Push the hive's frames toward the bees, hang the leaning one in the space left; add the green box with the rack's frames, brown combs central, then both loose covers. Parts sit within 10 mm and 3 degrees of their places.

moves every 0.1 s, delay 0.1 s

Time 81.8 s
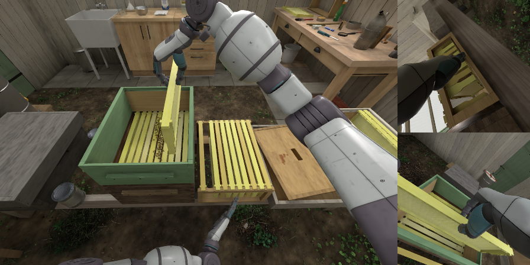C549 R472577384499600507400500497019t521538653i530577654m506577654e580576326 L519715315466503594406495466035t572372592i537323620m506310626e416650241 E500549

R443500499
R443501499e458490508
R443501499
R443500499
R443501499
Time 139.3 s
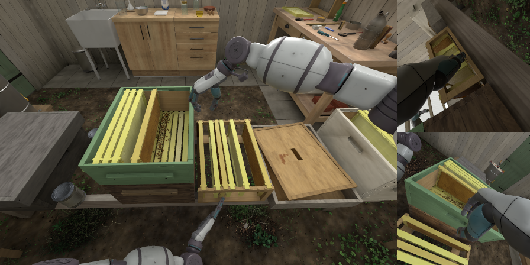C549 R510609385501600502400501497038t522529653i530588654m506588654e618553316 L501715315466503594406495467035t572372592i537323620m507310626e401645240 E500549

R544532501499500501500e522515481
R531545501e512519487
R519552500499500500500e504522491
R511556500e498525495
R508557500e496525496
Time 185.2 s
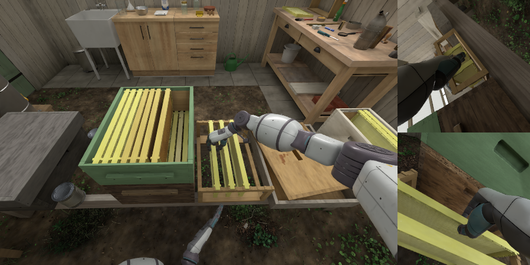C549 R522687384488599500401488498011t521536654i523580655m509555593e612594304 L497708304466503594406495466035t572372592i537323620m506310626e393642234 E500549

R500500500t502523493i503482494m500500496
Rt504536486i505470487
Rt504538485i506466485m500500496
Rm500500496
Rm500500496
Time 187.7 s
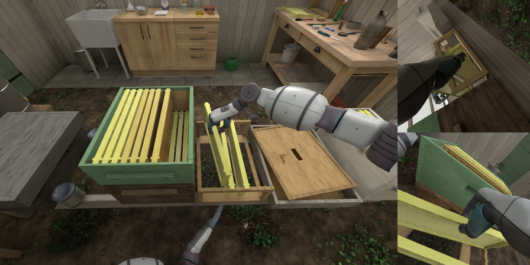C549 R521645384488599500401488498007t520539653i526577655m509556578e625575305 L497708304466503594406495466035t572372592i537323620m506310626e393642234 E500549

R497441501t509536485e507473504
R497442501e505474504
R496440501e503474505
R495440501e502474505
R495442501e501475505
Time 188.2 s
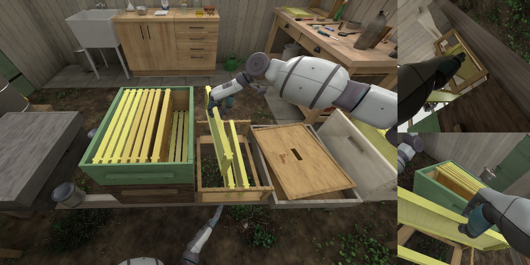C549 R520615384488599500401488498008t521539653i526577655m509556578e628561307 L497708304466503594406495466035t572372592i537323620m506310626e393642234 E500549

R494441502e499475506
R491441501e495476508
R486444500e492475510
R474450501e485476514
R463459501t509536485e478480518
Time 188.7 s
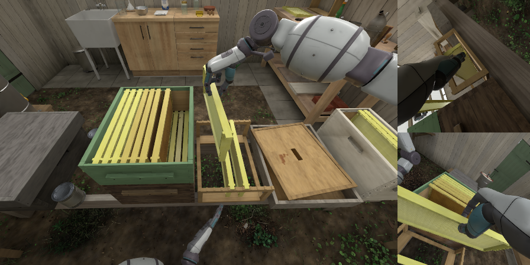C549 R515586385488599500401488498008t521539653i526577655m509556578e627549310 L497707304466503594406495466035t572372592i537323620m506310626e393642234 E500549

R452472501e470485522
R446485501e467490522
R443496501e464495522
R444500501e462497521
R450502500e466498517
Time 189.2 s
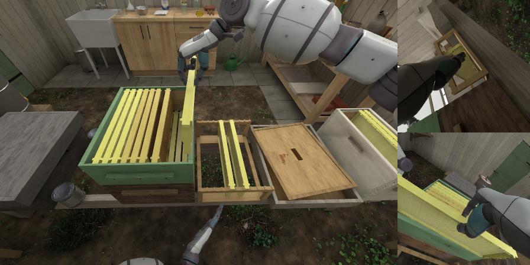C549 R489576385488599499401488498008t525539653i526577655m509556578e612541321 L497707304466503594406495466035t572372592i537323620m506310626e393642234 E500549

R458502499e472499513
R470502499
R479501500
R489499500
hold
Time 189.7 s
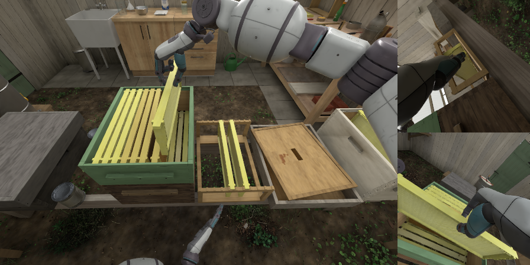C549 R472578385488599499401488498008t526539653i526577655m509556578e598541327 L497707304466503594406495466035t572372592i537323620m506310626e393642234 E500549

hold
R501499500
hold
Rt503536485
hold
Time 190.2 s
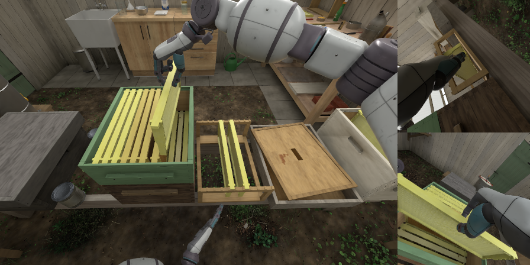C549 R471578385488599500401488498008t525539653i526577655m509556578e597541328 L497707304466503594406495466035t572372592i537323620m506310626e393642234 E500549

R501500500
hold
hold
hold
R500503500501500499500
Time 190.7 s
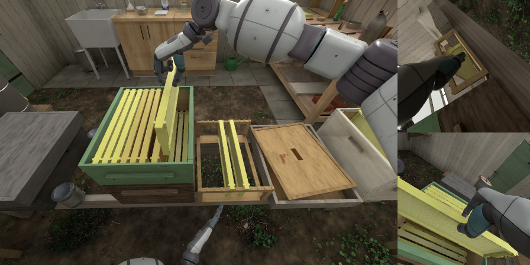C549 R472578385488599500401488498008t524539653i526577655m509556578e597541328 L497707304466503594406495466035t572372592i537323620m506310626e393642234 E500549

R500508501
R500512501501499498500
R500514501
R500517501501499499500e499505500
R500519500e501507499
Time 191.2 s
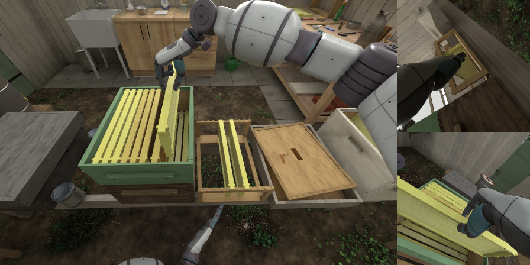C549 R472584385490599501401490497008t524539653i526577655m509556578e596543328 L497707304466504594406495466035t572372592i537323620m506310626e393642234 E500549

R500518500e501508499
R500515499e501508499
R500509500e501505499
Re501501499
hold
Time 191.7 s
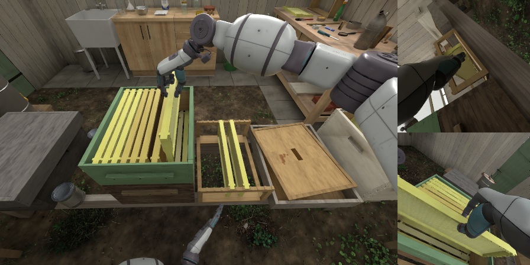C549 R472591385490599501401490497008t524539653i526577655m509556578e597547327 L497707304466504594406495466035t572372592i537323620m506310626e393642234 E500549

hold
hold
hold
R499505500
R498512499
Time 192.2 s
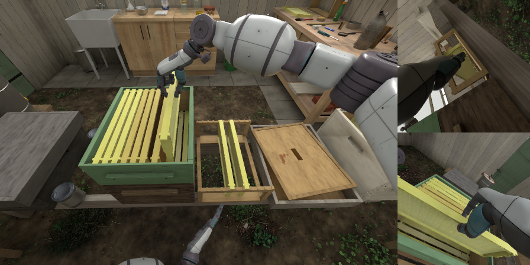C549 R472592386490599502401490497008t524539653i526577655m509556578e596547327 L497708304466504594406495466035t572372592i537323620m506310626e393642234 E500549

R497520499499500500500
R497525500e497511500
R496531500499500499500e495513500
R495534499e494515500
R493532499e493516500
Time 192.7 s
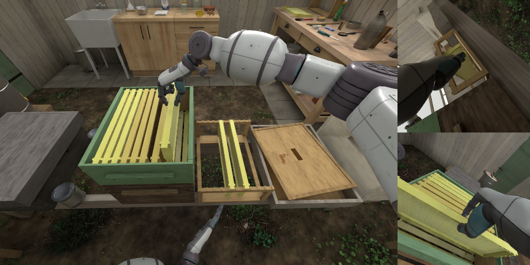C549 R470604385491600500400491497008t524539653i526577655m509556578e595552328 L497708304466504594406495466035t572372592i537323620m506310626e393642234 E500549

R493530499e493515500
R493523499e494511500
R493518498
R489510499500500500500
R485505499
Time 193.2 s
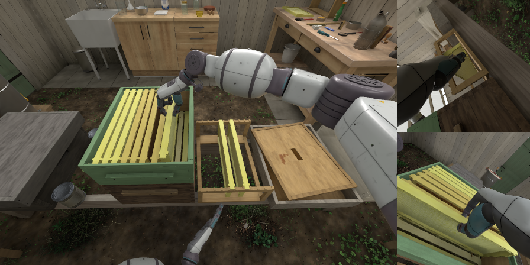C549 R466617385491600500400491497008t524539653i526577655m509556578e591559328 L497708304466504594406495466035t572372592i537323620m506310626e393642234 E500549

R488502499
R495502499
R506504500
R512507500
R510508502
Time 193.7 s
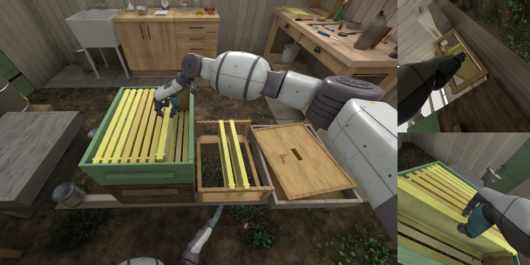C549 R464620385491600500400491497008t524539653i526577655m509556578e588561328 L497708304466504594406495466035t572372592i537323620m506310626e393642234 E500549

R503507503
R500506501
R499506498501500500500e501500500
R500505498e502499500
R501503500502500500500
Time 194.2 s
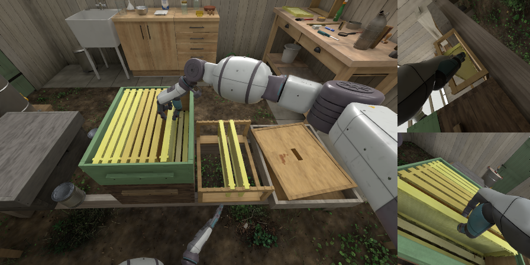C549 R466624385491600501400491497008t524539653i526577655m509556578e590563327 L497708304466504594406495466035t572372592i537323620m506310626e393642234 E500549

R501502500
hold
hold
hold
R500501500t502519495i501482494
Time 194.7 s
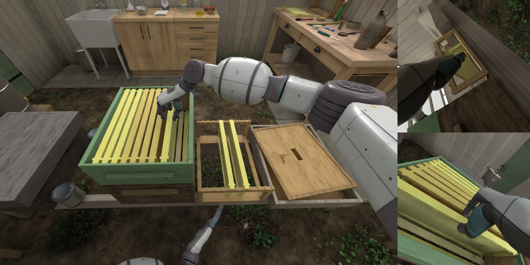C549 R466625385491600502400491497008t524539653i526577655m509556578e590563327 L497707304466503594406495466035t572372592i537323620m506310626e393642234 E500549

R500500500t500499500i500499500
Ri500501500
R501499501
R502497501t500501500i500501500
R502492500t501500500
R501481500t500496500i500504500m500500501
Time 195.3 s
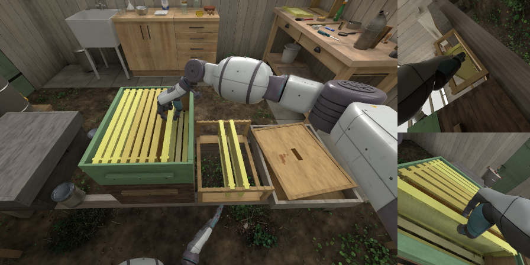C549 R466624385491600502400491497012t523536653i525580655m509556578e590563327 L497707304466504594406495466035t572372592i537323620m506310626e393642234 E500549

R504470500t499491499i498509499m500499506
R517466500t498492500m500500507e516482497
R532471499499500501500t498496500i498503500m500500507e528484492
R547481499m500500507e538491486
R555493499499500501500m500499506e541500482
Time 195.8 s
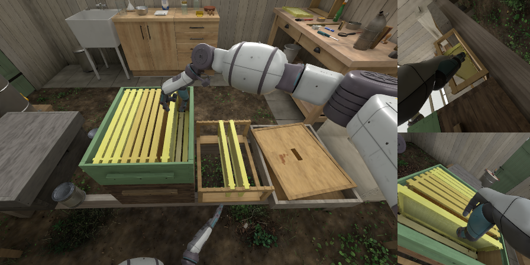C549 R475610385491600502400491497024t522528653i523588654m509555586e597556326 L497708304466503594406495466035t572372592i537323620m506310626e393642235 E500549

R559498499499500501500m500499505e543503478
R558498499499500501500e540502477
R558499499498500501500e537503477
R557500499e535501476
R557508500499500501500e533504476
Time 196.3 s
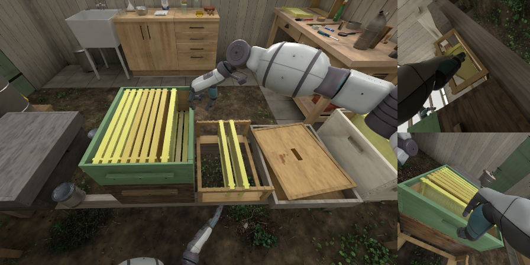C549 R504609385488599501401488497022t522528653i523587655m509554592e618557315 L497708304466504594406495466035t572372592i537323620m506310626e393642235 E500549

R554515500e529506477
R545531499499500500500e521513480
R535541500e513517484
R525551500e506521488
R518554501e501523492
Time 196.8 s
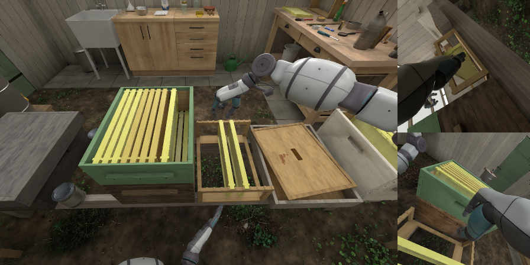C549 R528622385487599500401487497022t521528653i523587655m509554592e631562304 L497708304466503594406495466035t572372592i537323620m506310626e393642235 E500549

R515556501e498523494
R515556500500500500500e497523494
R515556500e496524494
R514556500e494524495
R513556500e492525496
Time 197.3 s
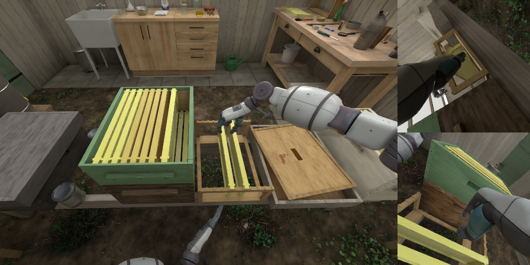C549 R536651385487599500401487497022t521528653i523587655m509554592e630574301 L497708304466504594406495466035t572372592i537323620m506310626e393642235 E500549

R511555500e490525497
R507554500e487525498
R504549500e485523499
R501539501e487518500
R500530500
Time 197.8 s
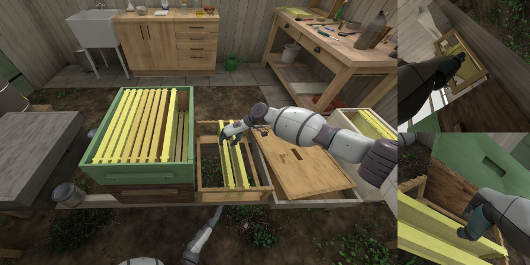C549 R540678385487599499401487497022t521528653i523587655m509554592e624587299 L497708304466503594406495466035t572372592i537323620m506310626e393642235 E500549

R500522500
R500516500
R500510500
hold
hold
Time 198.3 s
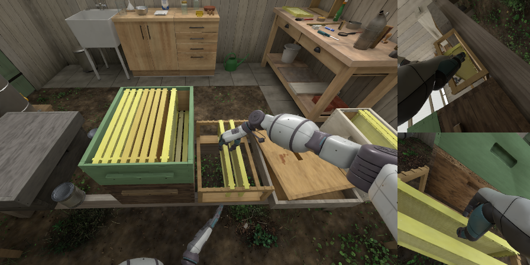C549 R540687385487599500401487498022t521528653i523587655m509554592e620592299 L497707304466504594406495466035t572372592i537323620m506310626e393642234 E500549

R500500500
Rt500502500i500499500
R499501500t500505500i500496500
Ri500496500
R499500500t500504500i500495500
Rt500504500i501495500
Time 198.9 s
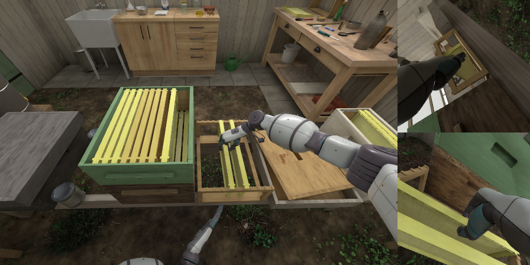C549 R539687385487599500401487498017t522532653i523584655m509554592e620593299 L497707304466503594406495466035t572372592i537323620m506310626e393642234 E500549

Rt500504500i501495500
Rt500504500i501495500
Rt500501500i500498500
Rt501512497i502488497m500500499
Rt502526491i504475490m500500496
Rt504536485i506465484
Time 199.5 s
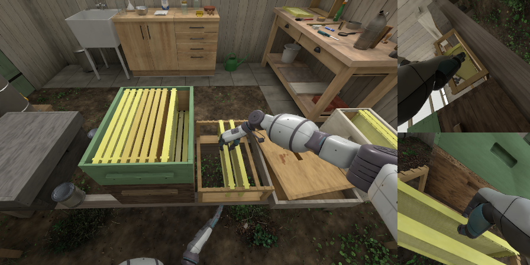C549 R539687385487599500401487498010t522537653i524578655m509554592e620592299 L497707304466503594406495466035t572372592i537323620m506310626e393642234 E500549

R500499500m500500496
Rt504536486i506465485m500500496
Ri506465484m500500496
Rm500500496
R499499500
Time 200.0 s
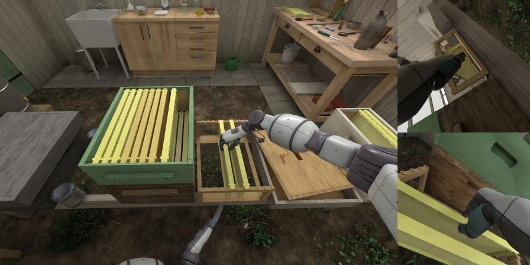C549 R539687385488599500401488498007t522538653i524577654m509554586e620592299 L497707304466503594406495466035t572372592i537323620m506310626e393642234 E500549

R499498500t504536485m500500496
hold
hold
Rm500501498
hold
hold
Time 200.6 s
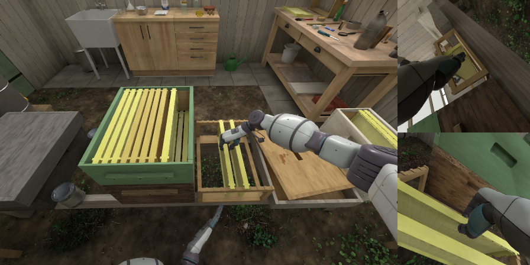C549 R539687385488599500401488498008t522538653i524577654m509555580e620592299 L497707304466503594406495466035t572372592i537323620m506310626e393642234 E500549

R500497500
R500493499
R500487499
R500481499
R501475500e510485501
R500469500e511482501
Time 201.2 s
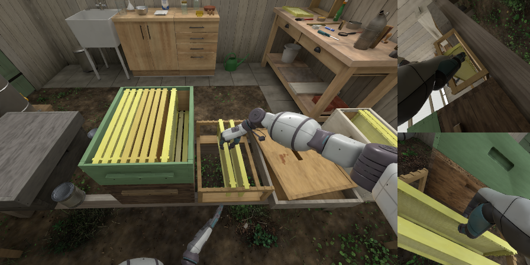C549 R539682385488599500401488498008t521538653i524577654m509555579e622590299 L497707304466503594406495466035t572372592i537323620m506310626e393642234 E500549

R500465500e512481500
R500460499e513480499
R501452499e515477500
R500444500e515474500
R500443500e514474500
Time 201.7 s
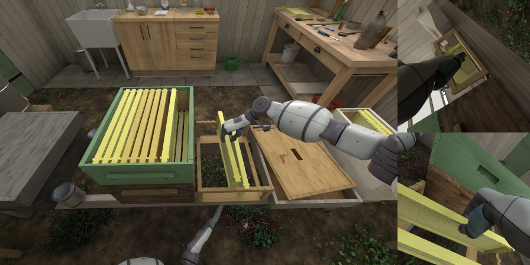C549 R539664385488599500401488497008t520538653i524577654m509555579e628581299 L497708304466503594406495466035t572372592i537323620m506310626e393642234 E500549

R497441500e511474501
R494442500499500500500e508476503
R489442501e505476505
R486444500e502477507
R482444500t507536486e499477508
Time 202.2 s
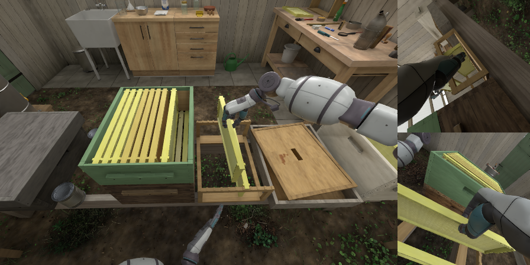C549 R537634385488599500401488498008t520538653i524577654m509555579e634567300 L497707304466503594406495466035t572372592i537323620m506310626e393642234 E500549

R481444501e497477509
R480444501e495477510
R481445501e495477510
R480445500e493477511
R480446500e491477512
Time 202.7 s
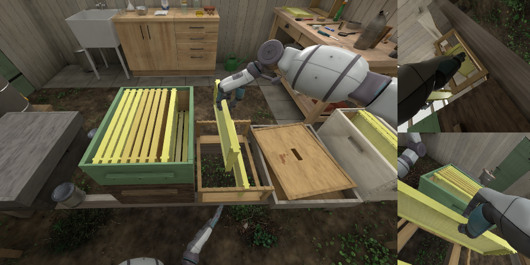C549 R528606385488599500401488497008t521538653i524577654m509555579e632556304 L497708304466503594406495466035t572372592i537323620m506310626e393642234 E500549

R475447500e488478513
R468452500500501500500e483479516
R459461501e478481519
R452470501e472485522
R447482500e468490523
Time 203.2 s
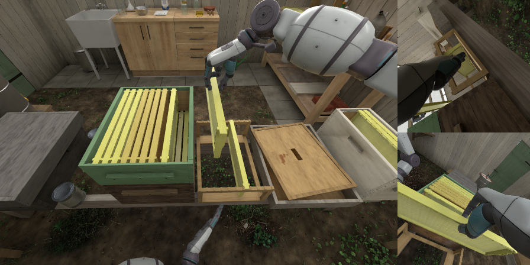C549 R513581385488599500401488498008t521538653i524577654m509555579e625545312 L497708304466503594406495466035t572372592i537323620m506310626e393642235 E500549

R445491500e466494522
R448498500e467496520
R455502500e471498516
R465502500e476499512
R474500500e483500508
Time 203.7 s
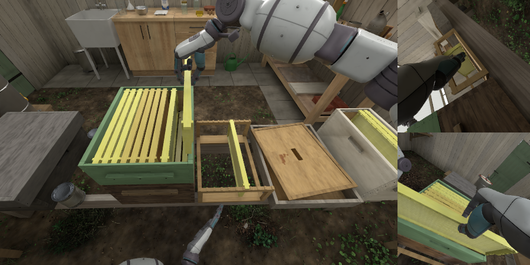C549 R487577385488599499401488498008t521538653i524577654m509555579e608541323 L497707304466504594406495466035t572372592i537323620m506310626e393642234 E500549

R485500500e489500505
R494501500e496501502
hold
hold
hold
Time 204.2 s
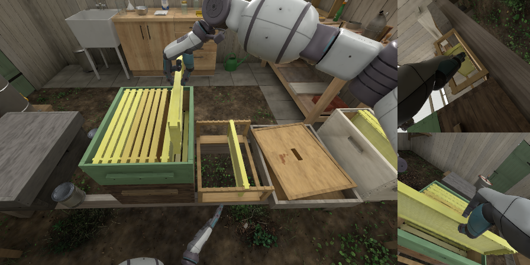C549 R479578385488599500401488498008t521538653i524577654m509555579e603541325 L497708304466504594406495466035t572372592i537323620m506310626e393642234 E500549

hold
hold
R500500499
hold
hold
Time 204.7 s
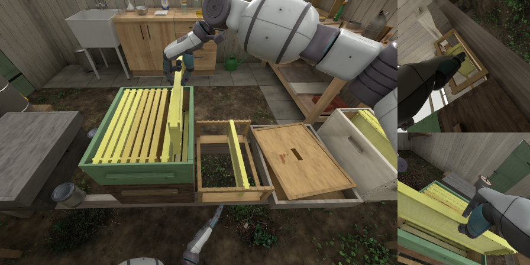C549 R479578385488599500401488498008t521538653i524577654m509555579e603541325 L497708304466504594406495466035t572372592i537323620m506310626e393642234 E500549

hold
R500503500501500499500
R500508500501501498500
R499513499501501497500
R499515499
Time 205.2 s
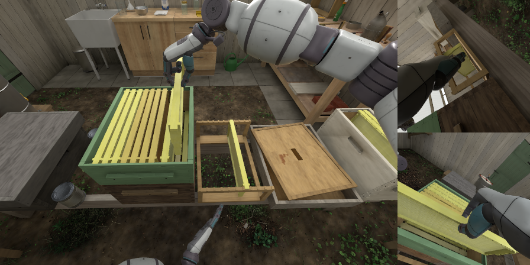C549 R479580385489599501401489499008t521538653i524577654m509555579e603542325 L497708304466503594406495466035t572372592i537323620m506310626e393642234 E500549

R500517500
R501519500e501506499
R501518500
R500515500
R500510499
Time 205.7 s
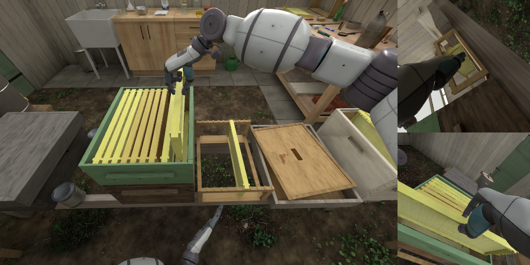C549 R479589385491600501400491499008t521538653i524577654m509555579e603545325 L497708304466503594406495466035t572372592i537323620m506310626e393642234 E500549

hold
R500498500
hold
R500500500
R499507500500500499500
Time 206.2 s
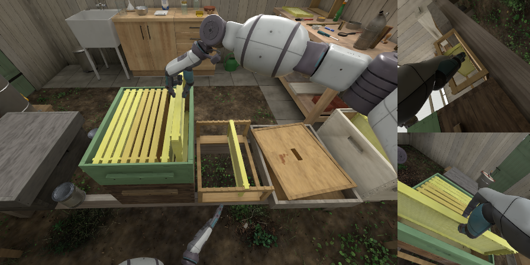C549 R479592385491600501400491499008t521538653i524577654m509555579e603546325 L497708304466503594406495466035t572372592i537323620m506310626e393642235 E500549

R498517500
R496528499499500499500
R495535499e495516501
R494540499499500500500e493517501
R494539499499500500500e493518501
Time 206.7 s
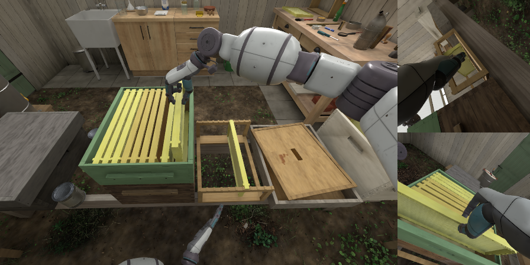C549 R478602385492600500400492499008t521538653i524577654m509555579e601551325 L497708304466504594406495466035t572372592i537323620m506310626e393642234 E500549

R493533499e492516501
R493526499
R488513499
R484507498t507536485i507466485
R487502499
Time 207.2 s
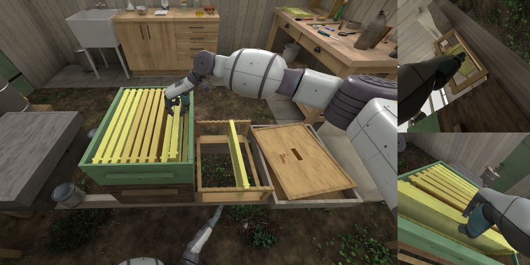C549 R474618384492600499400492499008t522538653i524577654m509555579e597559326 L497707304466503594406495466035t572372592i537323620m506310626e393642234 E500549

R495502499
R506504500
R512507500
R511508502
R504507503
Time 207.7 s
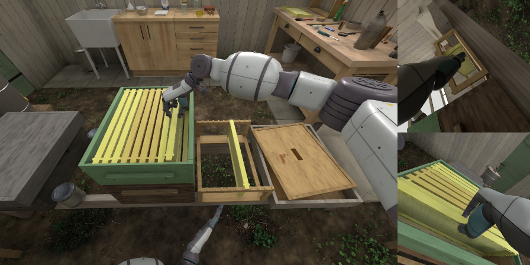C549 R473620384492600499400492499008t522538653i524577654m509555579e596560326 L497707304466504594406495466035t572372592i537323620m506310626e393642234 E500549

R500506502
R499506498501500499500
R500505498e501498500
R500504499502500500500e501498500
hold
